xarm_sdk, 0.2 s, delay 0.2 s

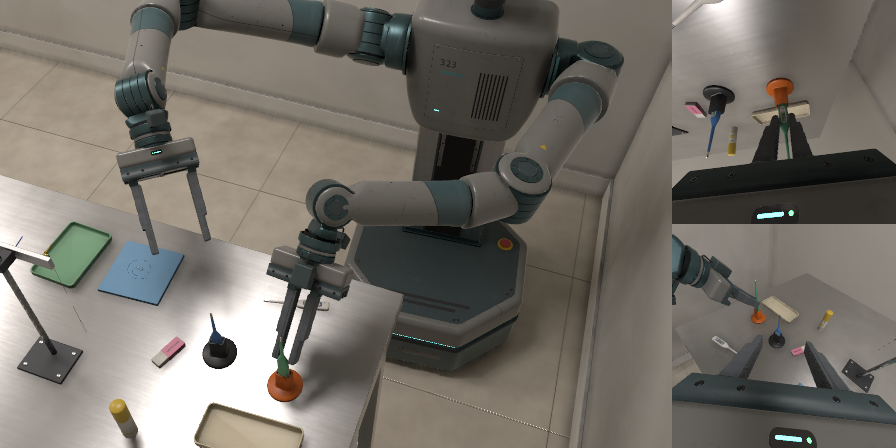R 716 -429 181, 66 46 -59, 57 -82 0, 77. L 827 -209 92, 69 -10 -72, 16 99 1, 18. Camera 1351 -3 1081, -63 -15 -76, -25 97 1
right.set_servo_cartesian([715.6, -428.7, 180.6, 179.7, -53.6, 35.1])
right.set_gripper_position(513)
left.set_servo_cartesian([827.3, -209.0, 91.8, 179.3, 44.1, 170.5])
left.set_gripper_position(118)

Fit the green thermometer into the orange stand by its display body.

right.set_servo_cartesian([715.6, -428.6, 180.6, 179.7, -53.6, 35.1])
left.set_servo_cartesian([827.8, -209.2, 65.7, 179.2, 44.1, 170.5])
left.set_gripper_position(1)
